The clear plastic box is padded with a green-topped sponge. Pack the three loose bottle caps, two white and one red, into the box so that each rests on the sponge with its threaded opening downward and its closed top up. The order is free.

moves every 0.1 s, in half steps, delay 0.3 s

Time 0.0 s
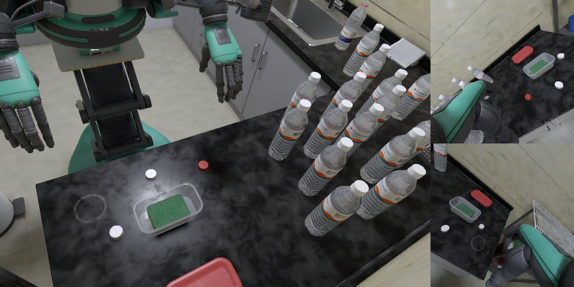C551 R428610341500600499546500411096t515488623i521606624m504606625r487607622l472604602e340599362 L515612387501600501453500588096t515512623i521394624m504394625r488393622l472396602e547599472

hold
Lm500502500
Li498500500m500519499r500511501l500502501
Li496500500m500544485r500542494l502524507
Li495500500m501554462r502563467l506554496
Lm502539457r503549448l507560468
Li498500500m502516470l504537455
Lm501504488l501510466
Lm500501494l500500487
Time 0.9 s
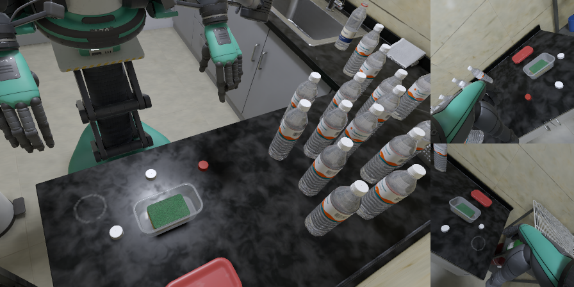C551 R428610341500600499546500411096t515488623i521606624m504606625r487607622l472604602e340599362 L515612387501600501453500588073t515512623i516396624m505453590r489458589l477452596e547599472

Li500501500m500500496r500499495l501499494
L499504497499504497500t500494502i500506502
L500514490500508493500t500489501i500511501
L498526482501516488500t500489501i500515501r500500499
L496538473501522484500t500489500i500511500
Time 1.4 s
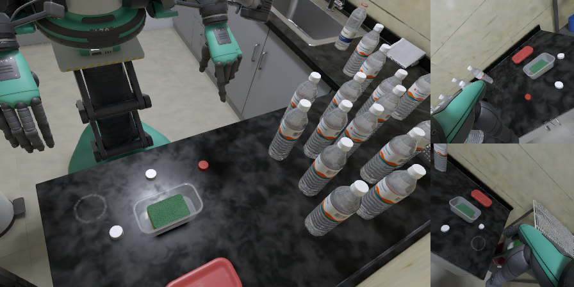C551 R428610341500600499546500411096t515488623i521606624m504606625r487607622l472604602e340599362 L515612387501600500454500589070t515511623i515397624m506456575r490460567l479461560e547599472

L497546469501526481500t500489500i500510500
L498548467500528478500t500489500i500511500
L496550466500530478500t500489500i500509500
L496550466500530478500t500497500i500504500
L498552464500530478500t500497500i500502500
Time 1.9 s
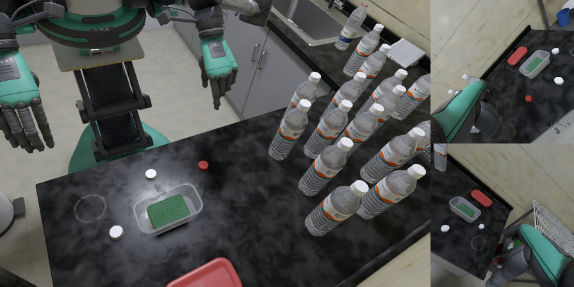C551 R428611341500600499546500411096t515488623i521606624m504606625r487607622l472604602e340599362 L515621381513599500469504595043t515494625i515415626m506456575r490460566l479461560e547603469

L498550464499530477500t500498500
L498550467499530477500t500497500
L498550467500530478500i500504500m500500499
L497552469500530478500t500493499i500508499m500500497r500500498l500499498
L497552469500530478500t500499500i500499500m500501500r499500500l500499500e496512492
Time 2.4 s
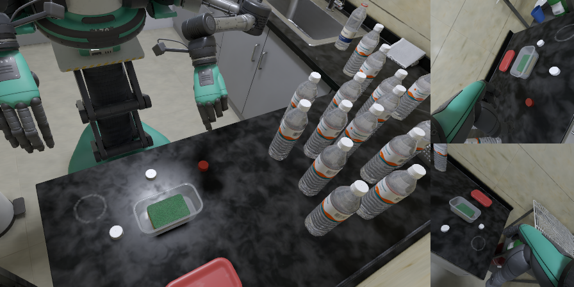C551 R428611341500600499546500411096t515488623i521606624m504606625r487607622l472604602e340599362 L515634372532595495497507600032t515486625i515422626m506456575r490460566l479461560e546608466

L498554472500530478500m500500501r500500501e498512496
L498554474500530478500r500500501l500500501e498512496
L500554483499528480500
L500544490498522484500
L499532497500514490500
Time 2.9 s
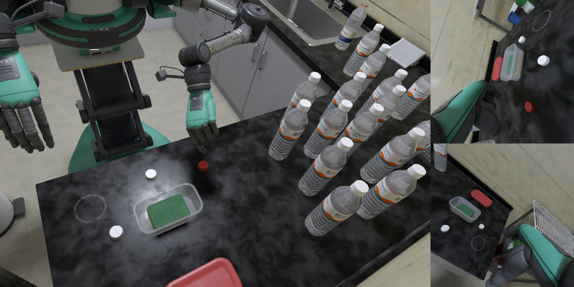C551 R428611341500600499546500411096t515488623i521606624m504606625r487607622l472604602e340599362 L515649363548586484527502596029t515483625i515423626m506456574r490460566l479460560e545611464

L500522500
L500512500
hold
hold
L501502503
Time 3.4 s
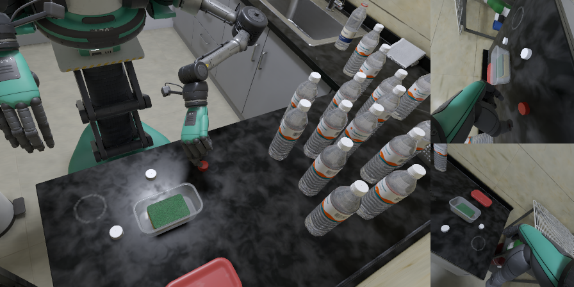C551 R428611341500600499546500411096t515488623i521606624m504606625r487607622l472604602e340599362 L515656361553582478538500593030t515484625i515422626m506456574r490460566l479461560e544614465

L501520506
L502538508
L503550507
L502550504
L501540503
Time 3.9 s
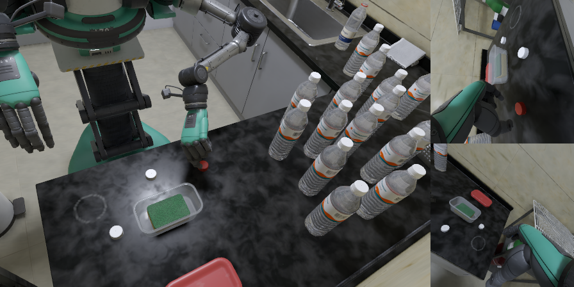C551 R428611341500600499546500411096t515488623i521606624m504606625r487607622l472604602e340599362 L515660362553582479537500593030t515484625i515422626m506456574r490460566l479461560e544615466

L499524502
L500510500
hold
hold
hold
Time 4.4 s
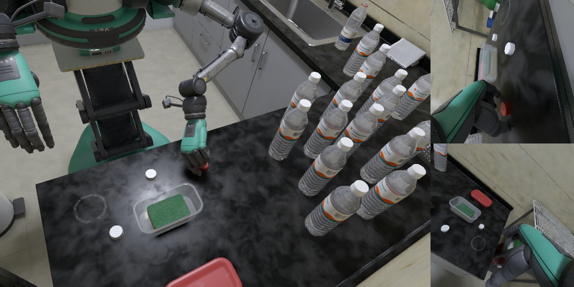C551 R428611341500600499546500411096t515488623i521606624m504606625r487607622l472604602e340599362 L515669363553582478537500593030t515484625i515422626m506456574r490460566l479461560e543618467

Lt500493500i499506500
Lt500487500i499512500
Lt501487500i500513500
Lt502495499i501505499
Lt501493498i501507498m500500497r500500497l500500498
Lt501494498i501506498
L500492500t501494499i500505499m500500497r500500497l501500497
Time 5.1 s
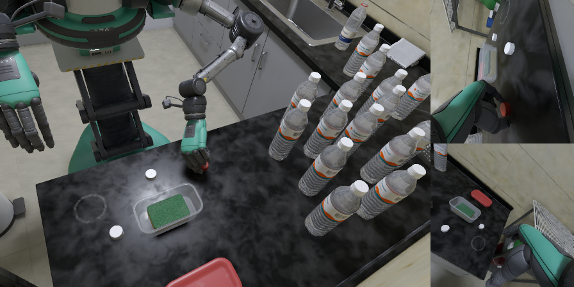C551 R428611341500600499546500411096t515488623i521606624m504606625r487607622l472604602e340599362 L515669363553582479537500593016t514475625i515432626m506456574r490460566l479461560e543618467

L499476502500502500500m500500497r500500497
L499452497500508500500m500500497r500500497l500500498
L497430493500516500500
L490422472500524500500i501505499m500500498r500499498l500499498e507462486
L481428443500528500500
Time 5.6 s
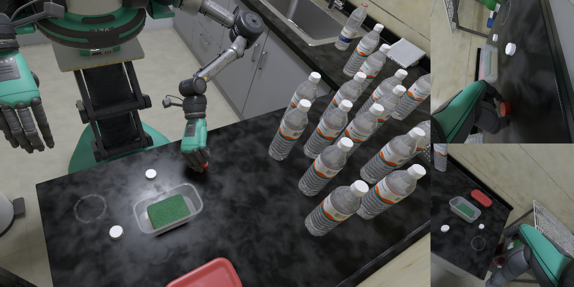C551 R428611341500600499546500411096t515488623i521606624m504606625r487607622l472604602e340599362 L515666363553582478539500592015t515474624i515432625m506456570r490460562l479460556e544617467

L471446418500530500500
L467468403500532500500t500494499i501507499m500500499
L466482397498532499500t500493498i501508498m500500498r499499499l500500499
L464488396498530499500t500492498i501509498m500500497r499499498l500499498
L468490405497528501500t501490498i501510498r500499498
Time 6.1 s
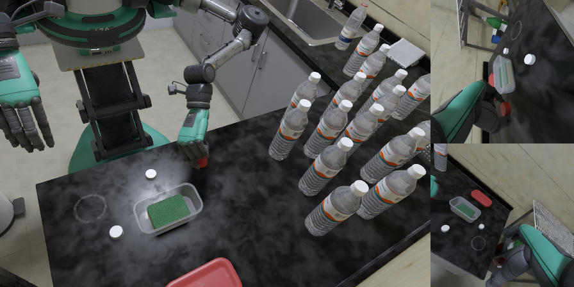C551 R428611341500600499546500411096t515488623i521606624m504606625r487607622l472604602e340599362 L511650350547582467558500581015t515474624i515432625m506456567r490459560l479459554e543611455

L474494422497524501500t501489498m500499498r500499498l500499498
L482496444498516499500i501511497r500499498
L489498466m500499499
L496498485
L498500496499500502500t501492498i501507498m500500499
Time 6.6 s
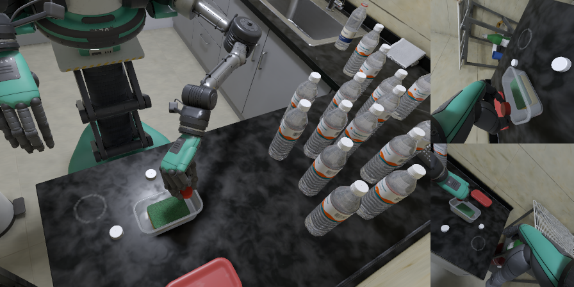C551 R428611341500600499546500411096t515488623i521606624m504606625r487607622l472604602e340599362 L503648326537582457576500565014t514473624i515433626m507455564r490458557l478458552e534610437

Lt501495499i501504499m500501501r500500501l501500501
Lm500501502l501501502
Lm500501503r500501502
L502504501r500501502
L502516504
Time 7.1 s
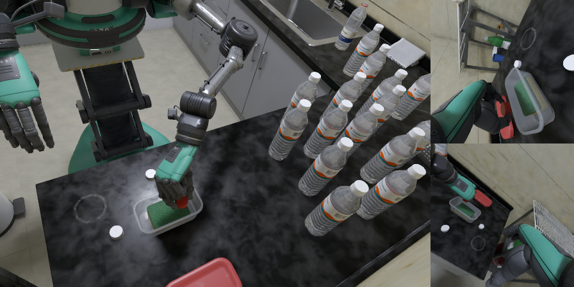C551 R428611341500600499546500411096t515488623i521606624m504606625r487607622l472604602e340599362 L501648322536582456577500564015t515474624i515432625m507456564r490457557l479458552e533610435

L501530506e504506505
L501540506500498500500
L502542504
L501538503
L499528502
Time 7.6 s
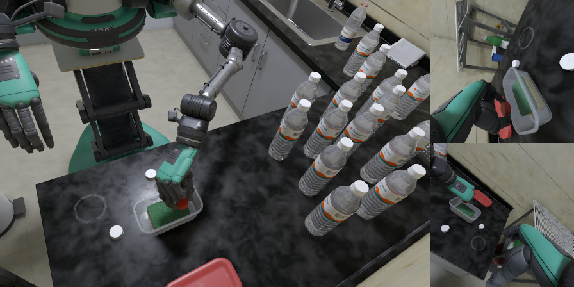C551 R428611341500600499546500411096t515488623i521606624m504606625r487607622l472604602e340599362 L502653323537582456577500564015t515474624i515432625m507456566r490458559l479459553e533612436

L498516499
L500510500
hold
hold
hold
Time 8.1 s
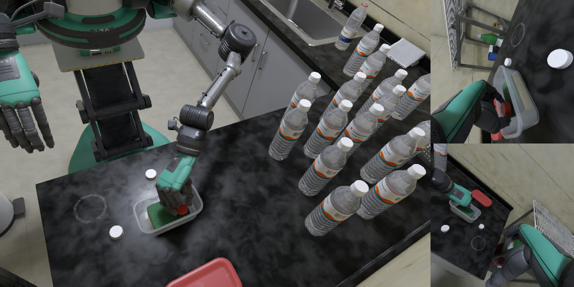C551 R428611341500600499546500411096t515488623i521606624m504606625r487607622l472604602e340599362 L502659323537582456576500564015t515474624i515432625m507456566r490458559l479459553e533615437

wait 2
Lt500498500i500503500
Lt500501500i500501500
Li500499500
Lt500501500i500498500
Lt500502500i500497500
hold
Lt500502500m500500502r500500502l500500502
Lm500500505r500501504l500501502
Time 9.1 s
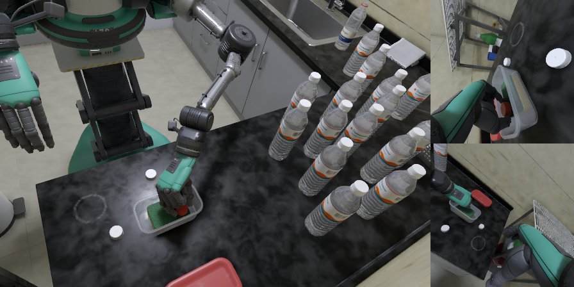C551 R428611341500600499546500411096t515488623i521606624m504606625r487607622l472604602e340599362 L502660324537582456576500564018t514476624i515430626m507456566r490458559l479459553e533615437

L500490500t501501500m500500506r500501505
L499474502m500500505r500501504l500500502
L497450501500498500500l500500502
L496428499500494500500m500500502r500500502
L472428491500490500500l500500502
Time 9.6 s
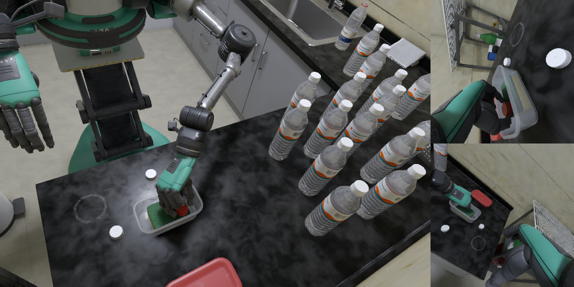C551 R428611341500600499546500411096t515488623i521606624m504606625r487607622l472604602e340599362 L502658323537582456576500564020t515478624i515428626m507456572r490460564l478460556e533614437

L435454478501484498500
L406488465501480498500e446490434
L393512458501478498500e430498428
L390526459498478499500l500501501e420504429
L389532461498478499500
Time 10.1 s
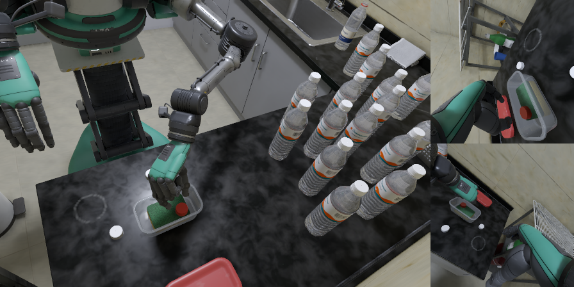C551 R428610341500600499546500411096t515488623i521606624m504606625r487607622l472604602e340599362 L494645321541582460571500571020t515478624i515428626m507457574r490460566l478460558e528609428

L403534465498480499500l501501501
L424536473498484499500
L454534483498490499500
L478526493
L496516499
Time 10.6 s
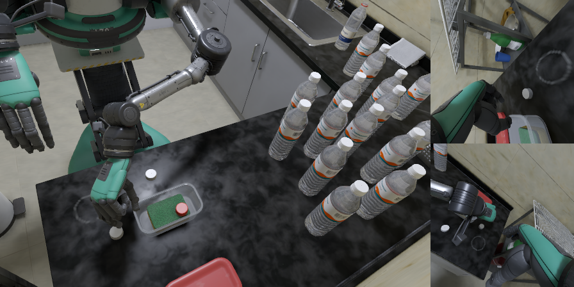C551 R428611341500600499546500411096t515488623i521606624m504606625r487607622l472604602e340599362 L468652311548582468556499583020t515478624i515428626m507457574r490460566l479461559e506611413

hold
hold
L500500500
hold
L502510501t500505500i500495500
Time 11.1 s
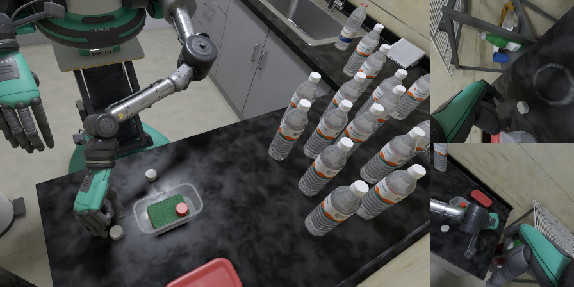C551 R428611341500600499546500411096t515488623i521606624m504606625r487607622l472604602e340599362 L464657309549581469554500584020t515478624i515428626m507457574r490460566l479461559e503613412

L501528503501498503500t500506500i500494500
L502546504
L501552503
L501546503
L501530503
L501516503
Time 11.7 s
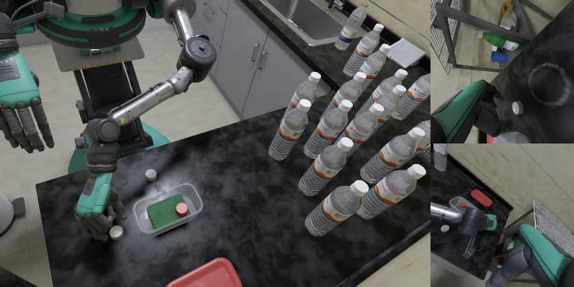C551 R428611341500600499546500411096t515488623i521606624m504606625r487607622l472604602e340599362 L464665310549582470553500585029t515483624i515423626m507456574r490460566l479461559e502617413

hold
hold
hold
L500500500t500493500i500506500
L500502500t500487500i500512500
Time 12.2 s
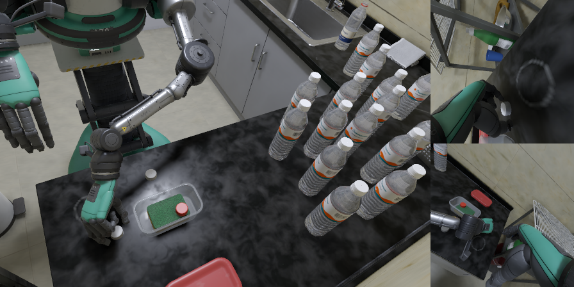C551 R428611341500600499546500411096t515488623i521606624m504606625r487607622l472604602e340599362 L464669310548582470553500585029t515484624i515423626m507456574r490460566l479461559e502619413

Lt500488500i500513500
Lt501495499i501505499
Lt501492498i501508498m500500497r500500497l500500498
Lt501494498i501506498
Lm500500497r500500497l501500497
L500498500t501495499i501505499m500500497r500500497
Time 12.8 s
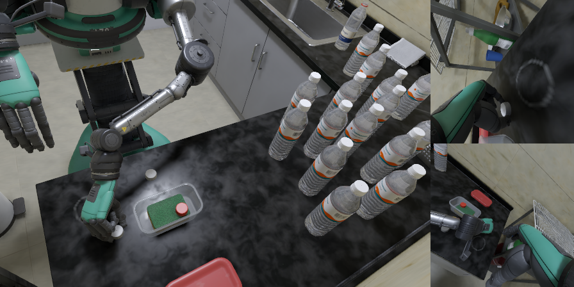C551 R428611341500600499546500411096t515488623i521606624m504606625r487607622l472604602e340599362 L464669310549582470553500585015t514474624i515432626m507456574r490460566l479461559e502619413

L500484500m500500497r500500497l500499498
L500466500500504500500m500500497r500499498l500499498
L501440503500510500500e522468500
L505420503500516500500e532458503
L528410509500522500500r499499499
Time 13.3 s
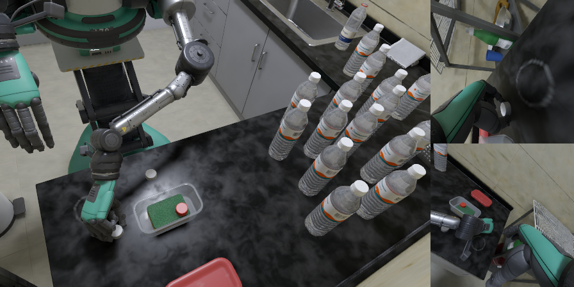C551 R428611341500600499546500411096t515488623i521606624m504606625r487607622l472604602e340599362 L464668310548582470553500585015t515474624i516432625m507456569r490460561l479460555e503618413

L552420516500524500500
L582446525500526500500
L597474528502526501500t500493499i500507499m500500499r500500499l500499499
L594496525502522501500t501492498i501508498m500499498r500499498l500499498
L576504520500516500500t501491498i501509498m500500497
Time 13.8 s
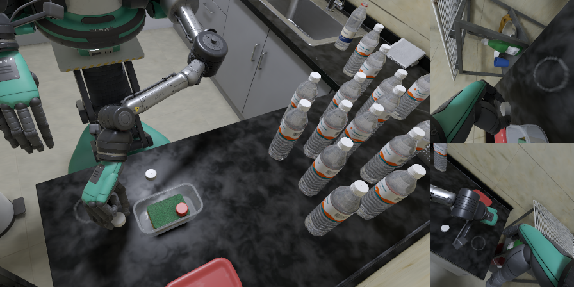C551 R428611341500600500546500411096t515488623i521606624m504606625r487607622l472604602e340599362 L471649312543582461566500575015t515474624i516432625m507456567r490458560l479460554e516610418

L547504513500508500500t501492498i501508498m500499497r500499498l500499498
L525502505t500495499i500504499m500500499l500500499
Lm500500501r500501500l500500501
L503502502m500500502r500501501
L502500501i501505499r500501502l501501501
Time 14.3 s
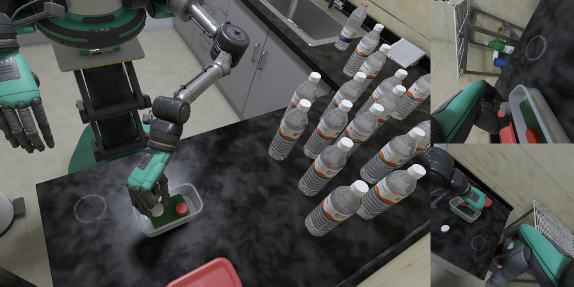C551 R428611341500600499546500411096t515488623i521606624m504606625r487607622l472604602e340599362 L489647317537582456577500564015t515474624i515433625m507455564r490457557l478458552e527610428

hold
L500502500
L499518502e502500501
L501536503m500501501l500500501
L503546502
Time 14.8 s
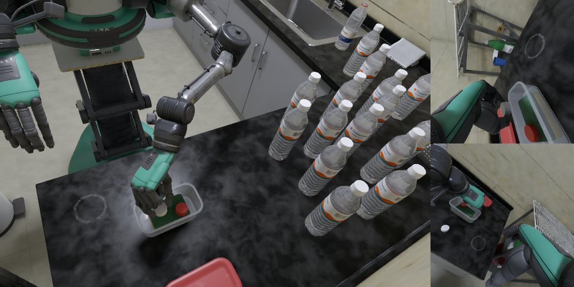C551 R428611341500600499546500411096t515488623i521606624m504606625r487607622l472604602e340599362 L490648317537582456577500564015t515474624i515432625m507455566r490459559l479460553e527610428

L502548501
L500538500
L500522500
L500510500
hold
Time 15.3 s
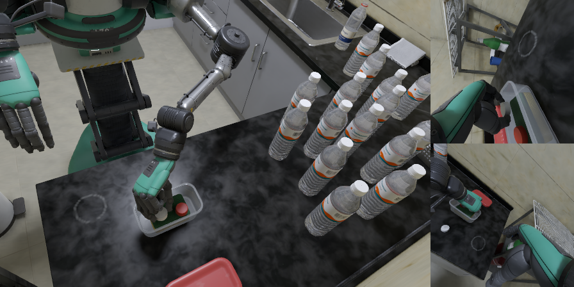C551 R428611341500600499546500411096t515488623i521606624m504606625r487607622l472604602e340599362 L490658317537582456577500564014t515474624i515432625m507456566r490459559l478460554e526614428

hold
L499498502
Lt501497499i500504499
Lt500499500i500501500
Lt500501500i500499500
Lt500501500i500498500
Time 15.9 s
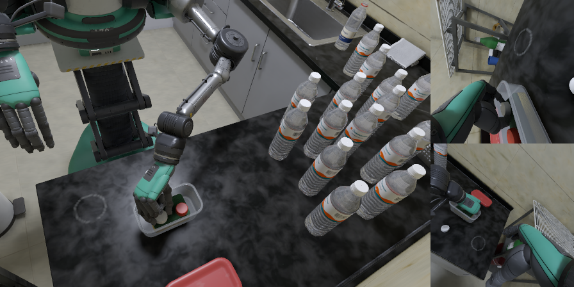C551 R428611341500600499546500411096t515488623i521606624m504606625r487607622l472604602e340599362 L490660318537582456577500564015t515474624i515432625m507456566r490459559l478460554e526615429

Lt500502500i500498500
Lt500502500i500498500
Lm500500501r500500501l500500501
Lm500500504r500500502l501501502
L500496500t500501500m500500506l501502503
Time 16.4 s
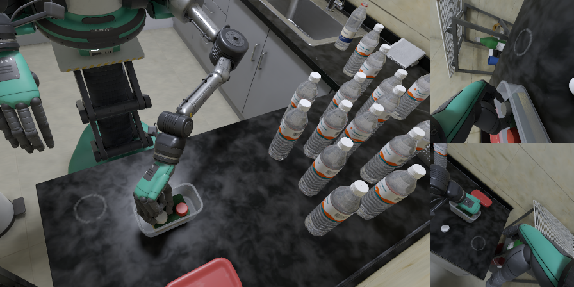C551 R428611341500600499546500411096t515488623i521606624m504606625r487607622l472604602e340599362 L490660318537582456577500564019t514476624i515429626m507456567r490459559l478460554e526615429

L500484500r500500502l501501503
L500466500m499500503r500500502l500500502
L499442502m499500502r500500502l500500502
L497428508500498500500t501501500r500500502
L488440535500494500500r500500502
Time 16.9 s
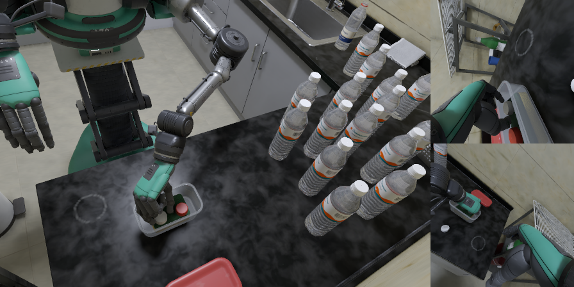C551 R428611341500600499546500411096t515488623i521606624m504606625r487607622l472604602e340599362 L490655317537582456577500564020t514477624i515428626m506457573r490459563l479461558e526613428

L475464568502492501500l500500501
L468496590503490499500r500501501e534498542
L466520596501490498500r500501501
L467536598501490498500
L467538594502490501500
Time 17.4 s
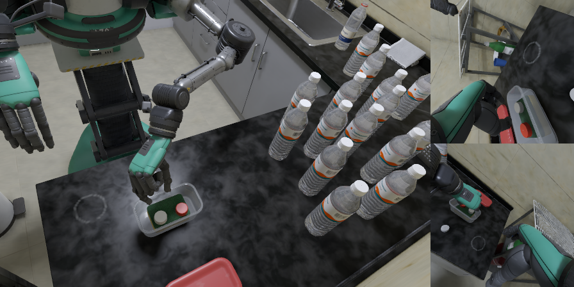C551 R428611341500600499546500411096t515488623i521606624m504606625r487607622l472604602e340599362 L485645331540582458573500569021t515478624i515428626m506457574r490459565l478461560e532610434

L474538577502492501500
L481538557502494501500
L489530531
L495520511
L499510502501498498500
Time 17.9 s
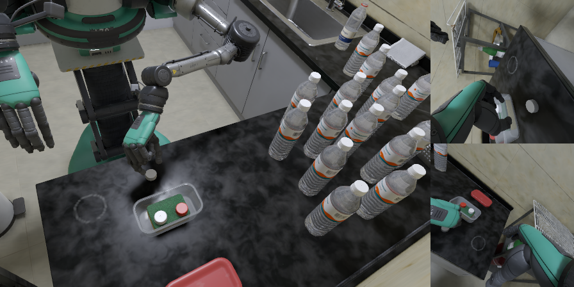C551 R428611341500600499546500411096t515488623i521606624m504606625r487607622l472604602e340599362 L479654351542582461568500574021t515478624i515428626m506457574r490460566l478461560e536615444

L500504500
L500500500500500500500
hold
hold
L501518503t500503500i500497500
